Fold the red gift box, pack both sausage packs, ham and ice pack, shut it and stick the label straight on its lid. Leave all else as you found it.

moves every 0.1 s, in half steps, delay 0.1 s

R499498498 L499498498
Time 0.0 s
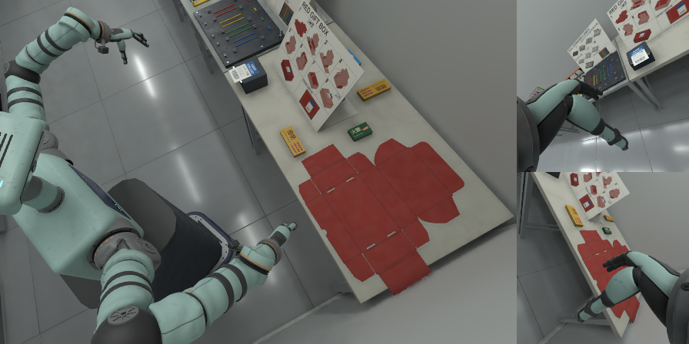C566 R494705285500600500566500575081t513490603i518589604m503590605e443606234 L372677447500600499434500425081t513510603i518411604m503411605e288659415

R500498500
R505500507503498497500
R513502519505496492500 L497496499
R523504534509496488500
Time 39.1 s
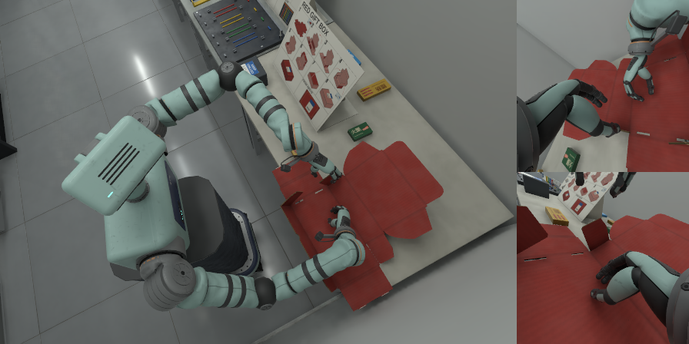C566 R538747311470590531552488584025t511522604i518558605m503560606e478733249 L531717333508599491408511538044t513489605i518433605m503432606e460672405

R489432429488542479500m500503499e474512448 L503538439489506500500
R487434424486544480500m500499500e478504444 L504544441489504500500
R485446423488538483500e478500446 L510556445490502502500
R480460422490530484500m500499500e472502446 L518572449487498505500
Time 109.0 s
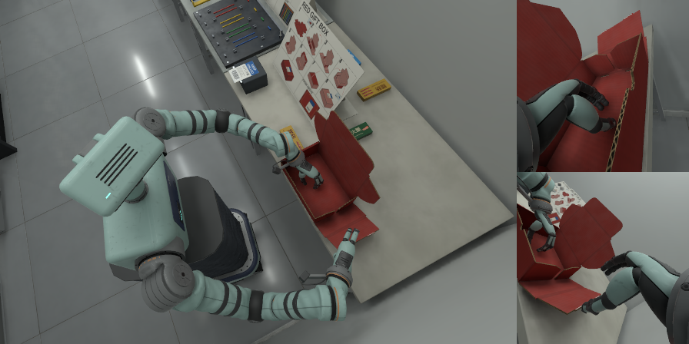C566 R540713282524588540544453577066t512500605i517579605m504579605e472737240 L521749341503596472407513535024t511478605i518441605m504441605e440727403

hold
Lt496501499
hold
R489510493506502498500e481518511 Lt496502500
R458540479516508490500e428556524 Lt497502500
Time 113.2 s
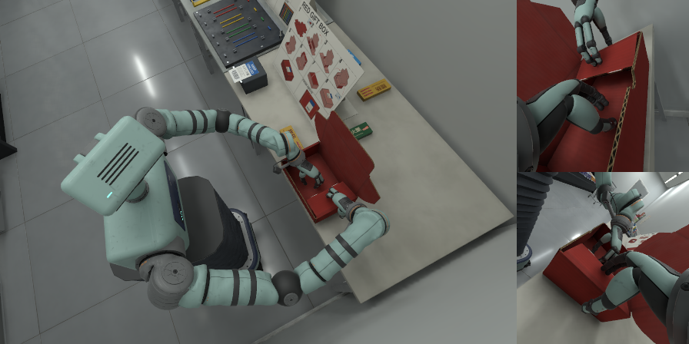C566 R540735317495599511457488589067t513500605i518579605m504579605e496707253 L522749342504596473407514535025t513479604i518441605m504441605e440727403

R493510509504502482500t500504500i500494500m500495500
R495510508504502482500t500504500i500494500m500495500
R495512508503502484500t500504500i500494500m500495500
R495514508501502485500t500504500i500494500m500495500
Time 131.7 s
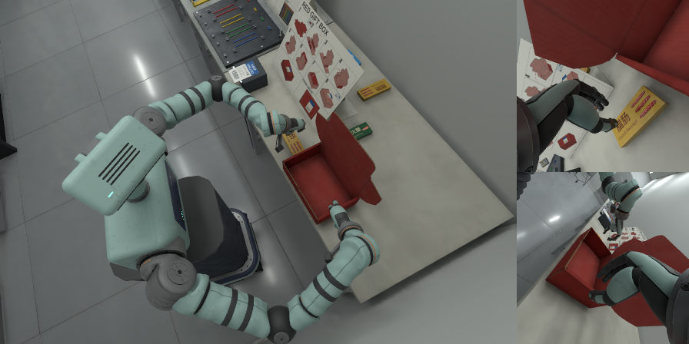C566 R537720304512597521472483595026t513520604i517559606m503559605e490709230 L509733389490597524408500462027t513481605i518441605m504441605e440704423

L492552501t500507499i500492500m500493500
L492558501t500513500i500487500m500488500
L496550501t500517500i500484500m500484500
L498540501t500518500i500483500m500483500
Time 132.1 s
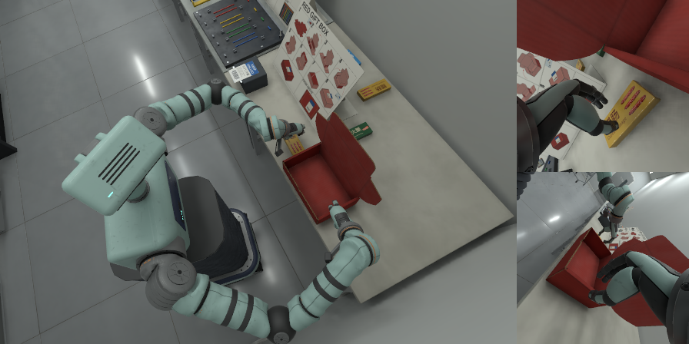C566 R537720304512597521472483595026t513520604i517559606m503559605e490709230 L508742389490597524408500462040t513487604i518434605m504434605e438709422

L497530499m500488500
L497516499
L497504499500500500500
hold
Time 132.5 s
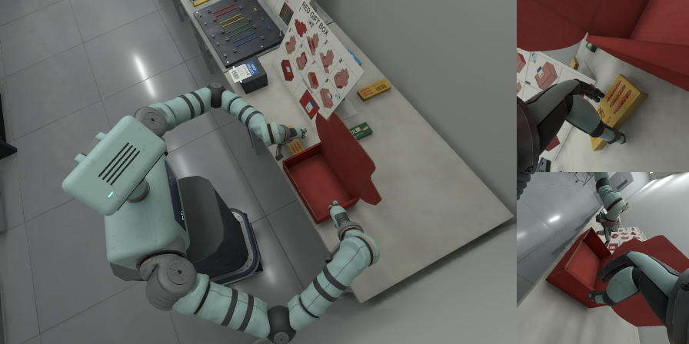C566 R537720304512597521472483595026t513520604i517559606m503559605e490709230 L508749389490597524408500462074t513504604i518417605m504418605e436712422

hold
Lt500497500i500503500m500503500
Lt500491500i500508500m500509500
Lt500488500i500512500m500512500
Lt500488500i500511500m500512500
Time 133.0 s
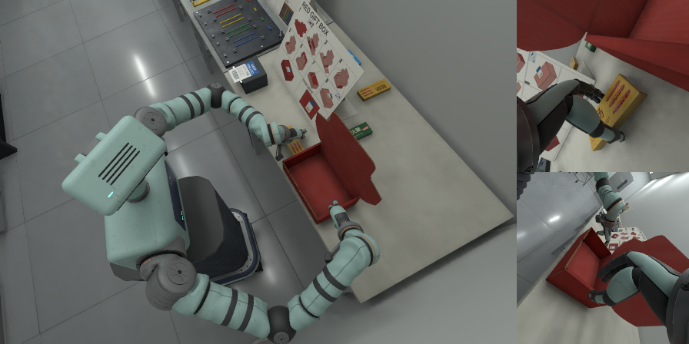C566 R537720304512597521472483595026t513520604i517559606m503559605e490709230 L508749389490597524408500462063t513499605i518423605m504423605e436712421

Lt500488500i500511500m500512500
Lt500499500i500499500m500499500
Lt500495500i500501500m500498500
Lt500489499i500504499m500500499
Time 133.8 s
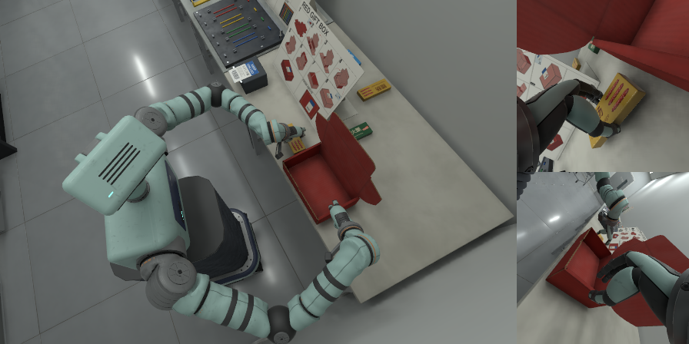C566 R537720304512597521472483595026t513520604i517559606m503559605e490709230 L508744389490597524408500462047t513490604i518431605m504430605e437711422

L490404484500504500500
L499422456500518500500t501486498
L508444429501532502500
L515464418501544502500
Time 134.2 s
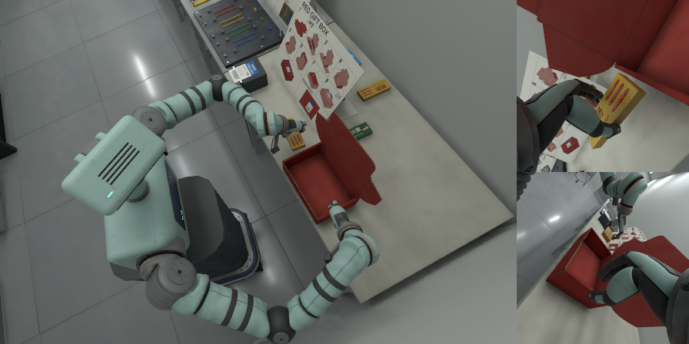C566 R537720304512597521472483595026t513520604i517559606m503559605e490709230 L508725380493597525403500474046t513490604i518432605m504431605e444701420

L518476421500548500500
L520486431500550500500
L519494440500552500500
L520498444497552499500
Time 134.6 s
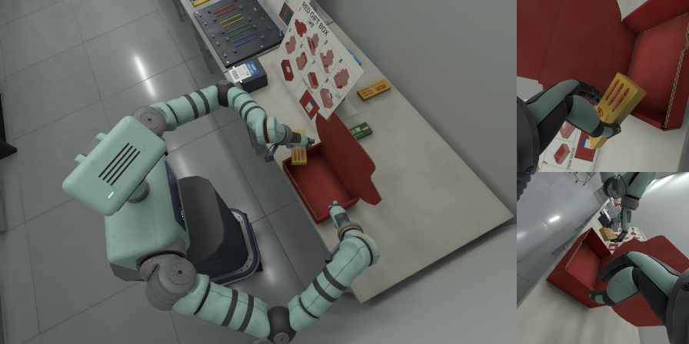C566 R537720304512597521472483595026t513520604i517559606m503559605e490709230 L513723366501596527400499507046t513490604i518432605m504431605e448702415

L521498446497552499500
L524498444499552498500
L528500443500552500500
L531502440500552500500
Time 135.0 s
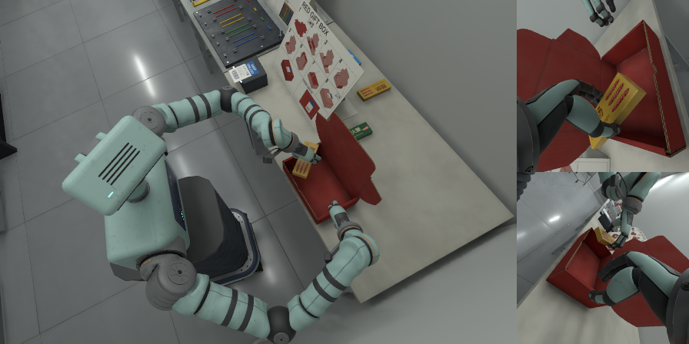C566 R537720304512597521472483595026t513520604i517559606m503559605e490709230 L518723354511596524411499545046t513490604i518432605m504431605e451704411

L536502440497552499500
L536502440497552499500
L538502439499550498500
L538510441499546498500
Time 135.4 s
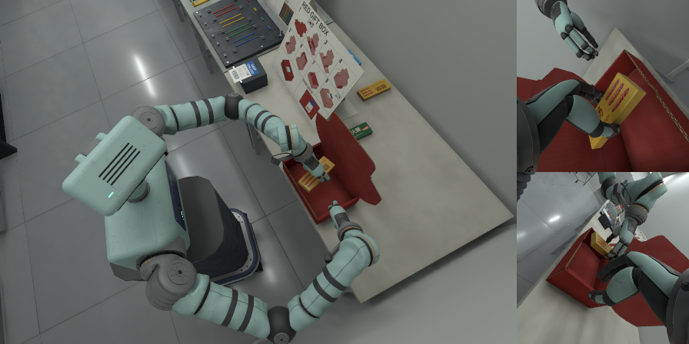C566 R537720304512597521472483595026t513520604i517559606m503559605e490709230 L528724338520597517438499579046t513490604i518432605m504431605e457704399

L536522446499542498500
L533548456498526501500
L531572469498510501500
L520580486499504498500
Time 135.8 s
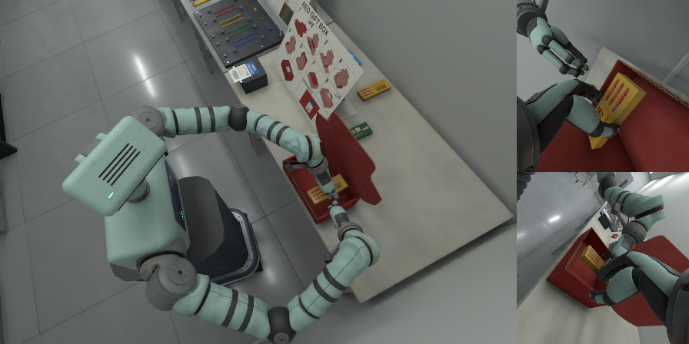C566 R537720304512597521472483595026t513520604i517559606m503559605e490709230 L535732329522597512455499589046t513490604i518432605m504431605e461704390

L508574497
L501558502
L499536503
L496516501
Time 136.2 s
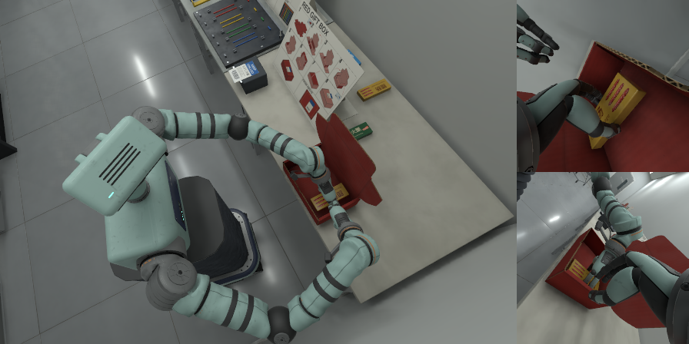C566 R537720304512597521472483595026t513520604i517559606m503559605e490709230 L538748327523597511456500590046t513490604i518432605m503431605e459712385

hold
hold
hold
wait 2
L497496503
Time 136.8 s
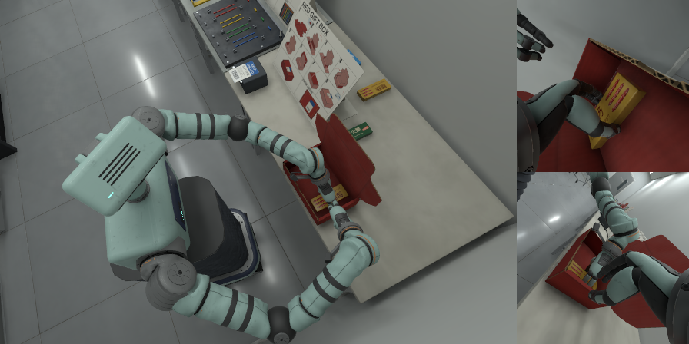C566 R537720304512597521472483595026t513520604i517559606m503559605e490709230 L538749327523597511456500590046t513490604i518432605m503431605e459712385

hold
hold
hold
L496492501t500493500i500505500m500503500
L496486501t500499500i500501500m500501500
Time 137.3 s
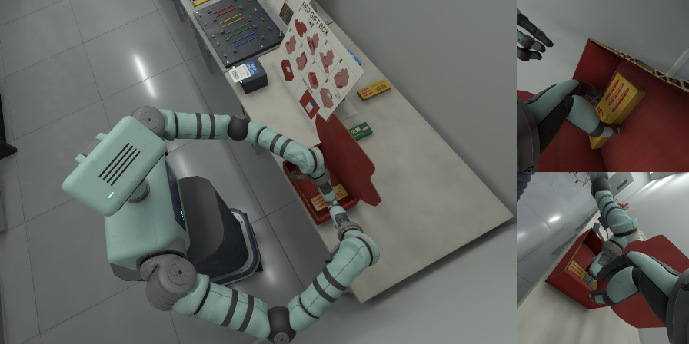C566 R537720304512597521472483595026t513520604i517559606m503559605e490709230 L538748328523597511456500590047t513490604i518431605m503431605e459712385

L496470501t500501500i500499500m500499500
L494452502t500501500i500498500m500498500
L491428505500498500500t500501500i500498500m500497500
L486412507500496500500t500502500i500497500m500497500
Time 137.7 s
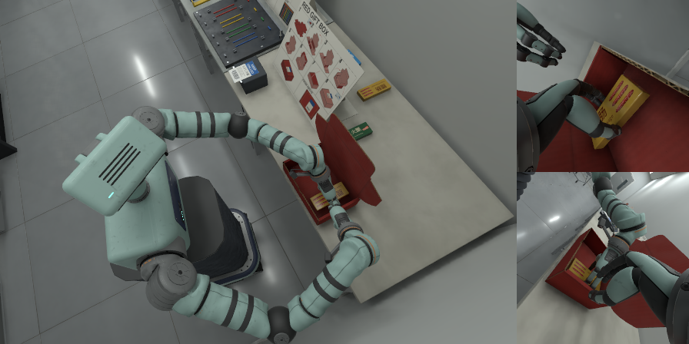C566 R537720304512597521472483595026t513520604i517559606m503559605e490709230 L537741328523597511456500590050t513493604i518430605m503429605e460710386

L476418517498488501500t500504500i500496500m500497500
L464432530496476499500
L450448544494466500500m500498500e479504554
L440462556492456501500m500499500
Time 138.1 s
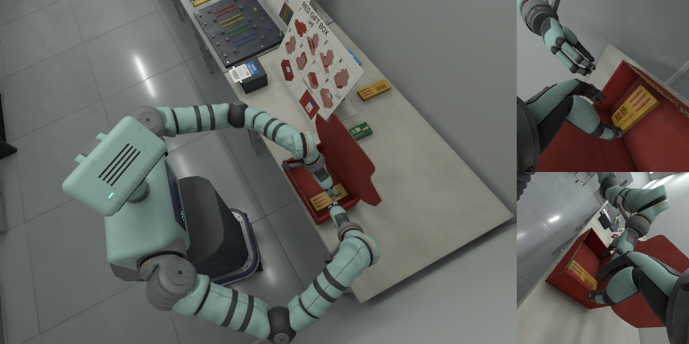C566 R537720304512597521472482595026t513520604i517559606m503559605e490709230 L531725332522597512445502583057t513496604i518426605m503426605e460704393

L435470560490452502500
L433472561490450502500
L433472561490448502500
L433474563492448501500
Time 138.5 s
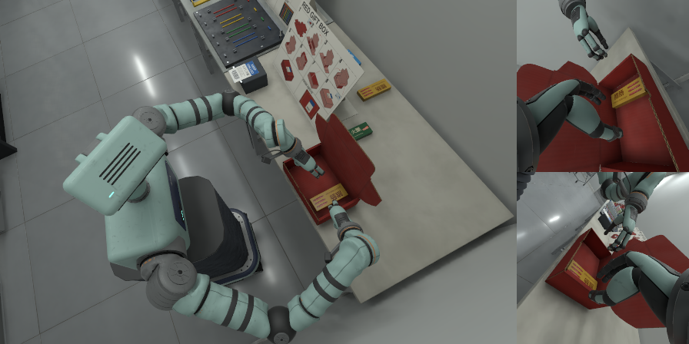C566 R537720304512597521472483595026t513520604i517559606m503559605e490709230 L517719345517598512419507558058t513496604i518426605m503426605e453705407

L432474563492450503500
L436474558492454503500
L460484536494470502500
L486494514
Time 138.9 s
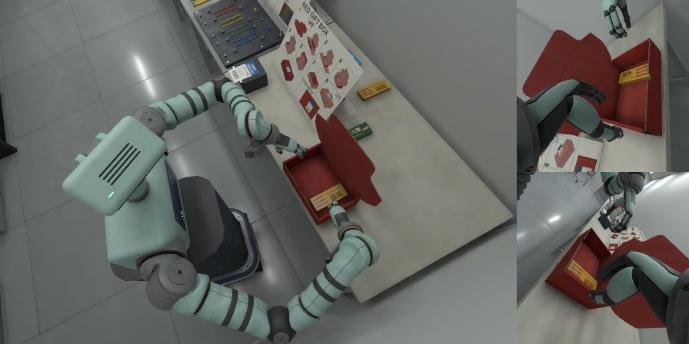C566 R537720304512597521472483595026t513520604i517559606m503559605e490709230 L504713358513598512404510526058t513496604i518426605m503426605e445701419

L498498501501498502500
hold
hold
hold
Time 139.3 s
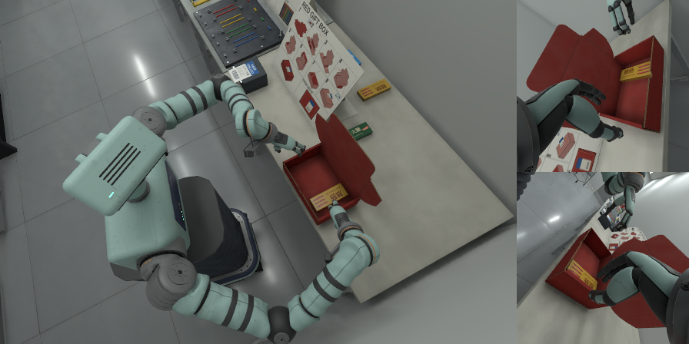C566 R537720304512597521472483595026t513520604i517559606m503559605e491709230 L504713358512599512403509524058t513496604i518426605m503426605e445700421

hold
R498492501 L496494501
R498482501e500478500 L496482501e495474504
R496468499e496456495 L496468499e489446506
R495454498e492442496 L496454499e487430505
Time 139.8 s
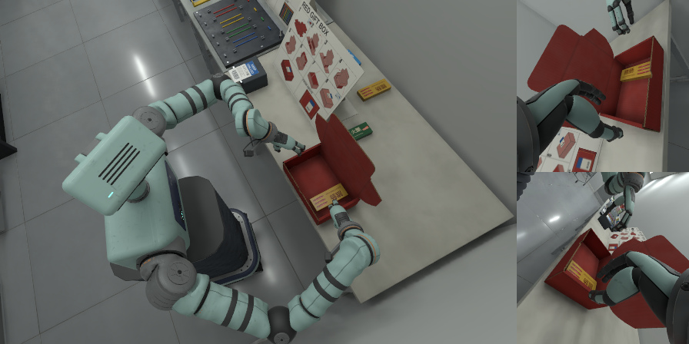C566 R537718304512597521472483595026t513520604i517559606m503559605e491707230 L503712359511599512403508524058t513496604i518426605m503426605e444697421

R496448499e496438499 L494448500499500498500e487428505
R496446501e496440501 L496446499e488432502
R498454501e495448504 L498454501e491442499
R500458500e493454505 L501460502e490450497
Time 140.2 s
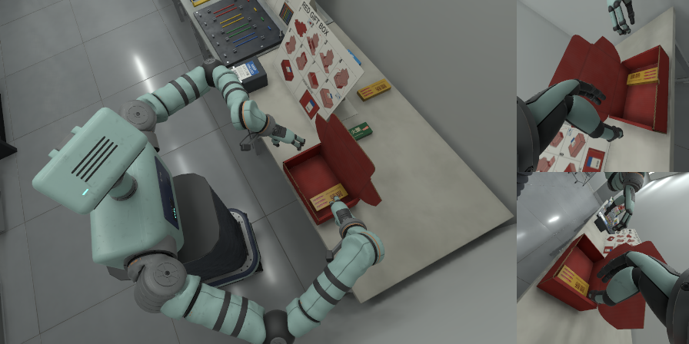C566 R537707304512597521472483595026t513520604i517559606m503559605e490694229 L503701358513599512403510523058t513496604i518426605m503426605e442681422

R498462501e494456507 L500462500e490454497
R498462501e493456505 L498460501e490454497
R498460501e496456506 L496458501e490452497
R496462501e494458507 L496462499e492456496
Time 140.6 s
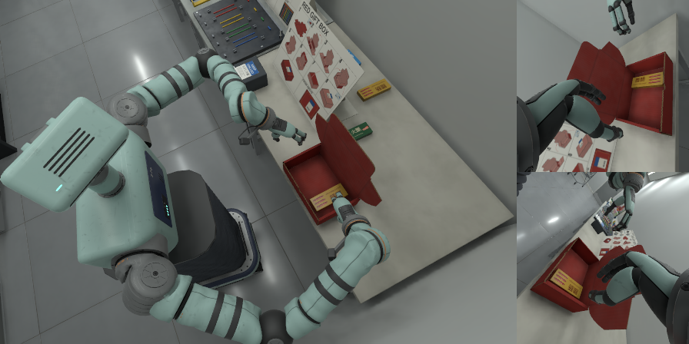C566 R537699304512597521472482595026t513520604i517559606m503559605e488683229 L503693358512599511403509523058t513496604i518426605m503426605e440670422

R498460501e494456507 L498460501e492454496
R498460501e494456507 L498462501e492454496
R498460501e496456506 L498460501e494452496
R497462499e496458506 L498460501e495454498
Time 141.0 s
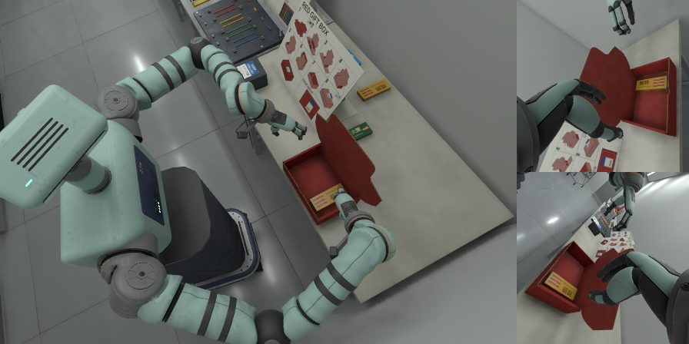C566 R537691304512597521472482595026t513520604i517559606m503559605e487674230 L503684358512599511403509523058t513496604i518426605m503426605e438659422

R497462499e496460506 L498462501e495454498
R498470501e496462506 L498470501501500502500e495458498
R498482501e496472506 L498482501e495470498
Le497486499
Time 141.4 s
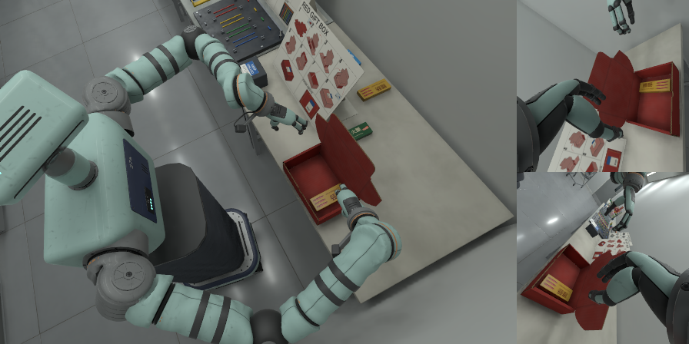C566 R537683304512597521472483595026t513520604i517559606m503559605e486663231 L503676359512599512403509524058t513496604i518426605m503426605e436647421

R498498501
hold
hold
hold
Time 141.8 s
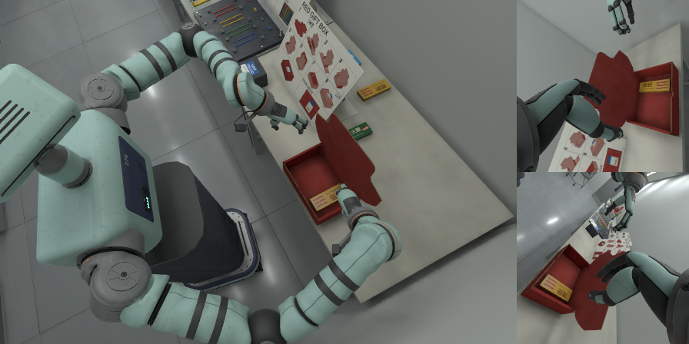C566 R537683304512597521472483595026t513520604i517559606m503559605e486663231 L503677359511599512403508524058t513496604i518426605m503426605e436647421

B500501499
B499502495
B498505487
B498508479
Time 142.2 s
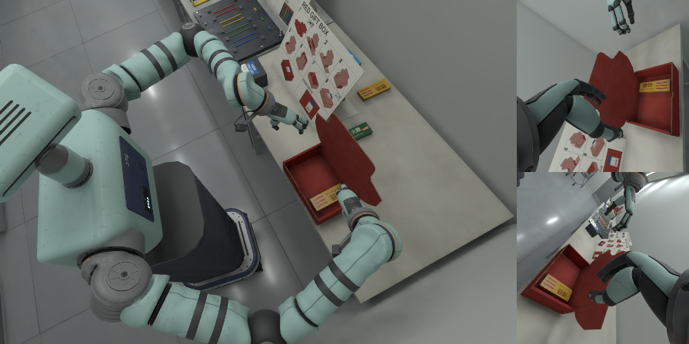C566 R537683303512597521473483595026t513520604i517559606m503559605e485663231 L504676358511599512403508524058t513496604i518426605m503426605e436647421

B497512472
B496515465
B496517458
B495519452
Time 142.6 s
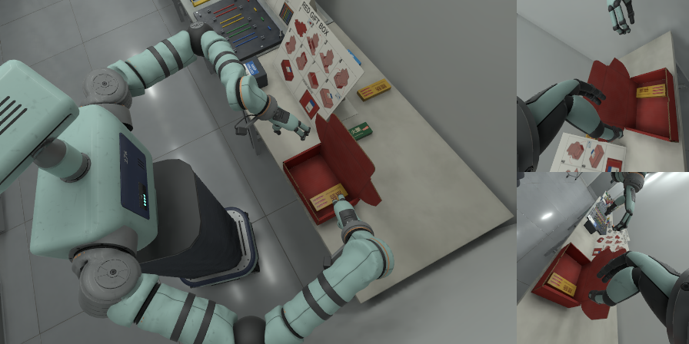C566 R534683295514597520481482597026t513520604i517559606m503559605e476663228 L505676353512599511406508532058t513496604i518426605m503426605e443647422

B494522445
B494525439
B494527435
B494529431
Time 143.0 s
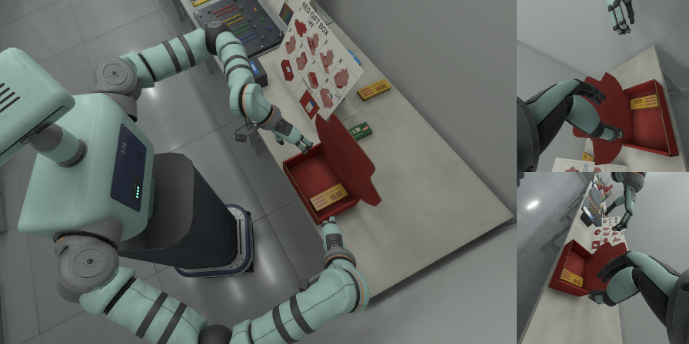C566 R525683281517597518497482598026t513520604i517559606m503559605e456663224 L506676342514599509412508547058t513496604i518426605m503426605e457647420

B493530427
B493531423
B493532421
B493534419
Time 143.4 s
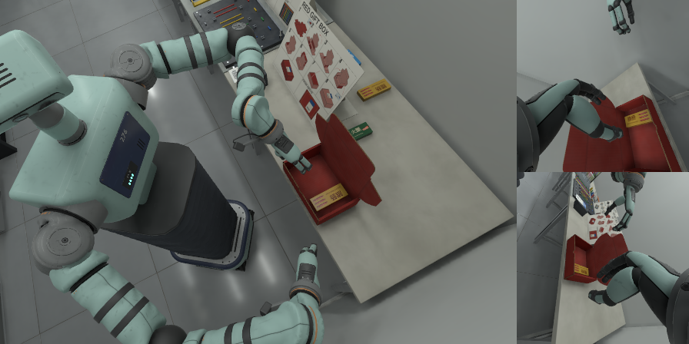C566 R510683265520597513519483597026t513520604i517559606m503559605e430663224 L505676329516599505425508565058t513496604i518426605m503426605e474647415

B493534418
B493534417
B493534418
B493533419
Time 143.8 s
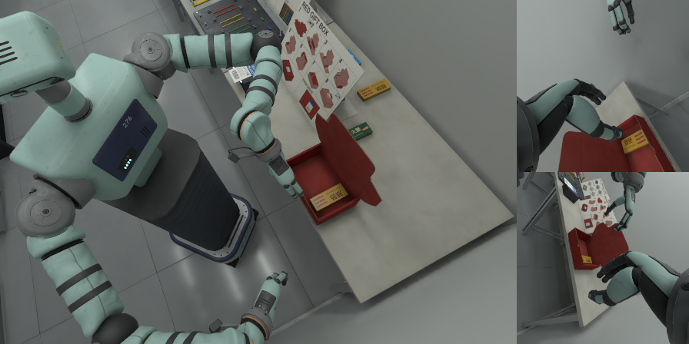C566 R489683250523597508542482589026t513520604i517559606m503559605e402663231 L500676314516599501443508582058t513496604i518426605m503426605e492647405

B493532420
B493532423
B493531426
B493528430
